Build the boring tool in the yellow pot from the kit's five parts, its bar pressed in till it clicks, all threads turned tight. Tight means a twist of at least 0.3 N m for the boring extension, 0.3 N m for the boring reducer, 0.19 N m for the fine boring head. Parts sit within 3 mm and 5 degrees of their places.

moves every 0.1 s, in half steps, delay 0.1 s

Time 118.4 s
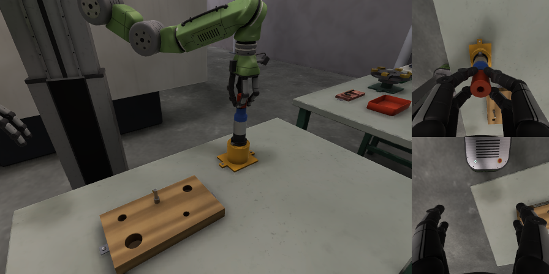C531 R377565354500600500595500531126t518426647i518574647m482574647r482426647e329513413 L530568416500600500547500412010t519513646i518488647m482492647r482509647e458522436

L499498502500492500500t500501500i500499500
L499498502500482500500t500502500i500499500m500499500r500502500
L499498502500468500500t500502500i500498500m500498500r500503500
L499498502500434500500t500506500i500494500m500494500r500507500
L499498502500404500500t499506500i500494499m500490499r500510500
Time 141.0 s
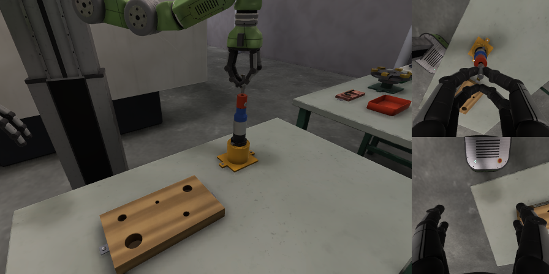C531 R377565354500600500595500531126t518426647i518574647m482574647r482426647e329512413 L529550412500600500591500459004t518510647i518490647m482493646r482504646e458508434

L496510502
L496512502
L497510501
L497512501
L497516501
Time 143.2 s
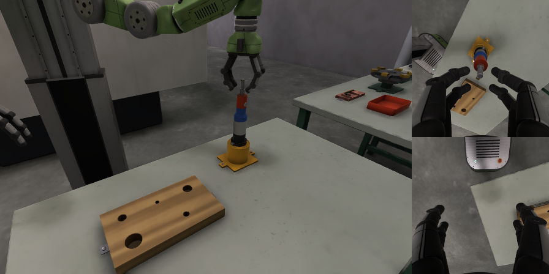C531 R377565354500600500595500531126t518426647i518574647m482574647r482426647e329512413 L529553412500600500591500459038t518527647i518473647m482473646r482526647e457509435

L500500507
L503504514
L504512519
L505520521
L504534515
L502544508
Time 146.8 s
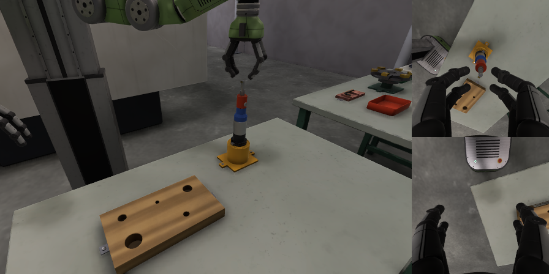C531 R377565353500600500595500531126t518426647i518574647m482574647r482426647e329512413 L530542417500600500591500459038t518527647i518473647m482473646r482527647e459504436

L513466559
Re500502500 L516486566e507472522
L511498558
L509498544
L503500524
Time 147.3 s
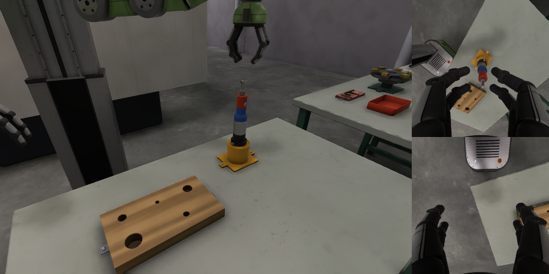C531 R377565354500600500595500531126t518426647i518574647m482574647r482426647e329512413 L534536431500600500591500459038t518527647i518473647m482473646r482527647e461496441

L501498513
hold
hold
hold
L497498501
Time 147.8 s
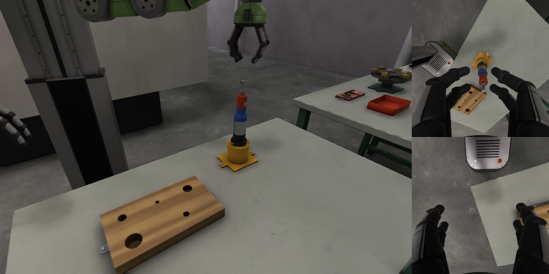C531 R377565354500600500595500531126t518426647i518574647m482574647r482426647e329512413 L535536433500600500591500459038t518527647i518473647m482473646r482527647e461496442

hold
hold
hold
hold
hold
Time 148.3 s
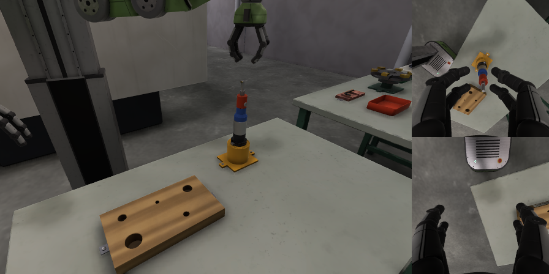C531 R377565354500600500595500531126t518426647i518574647m482574647r482426647e329512413 L535536433500600500591500459038t518527647i518473647m482473646r482527647e461496441

done
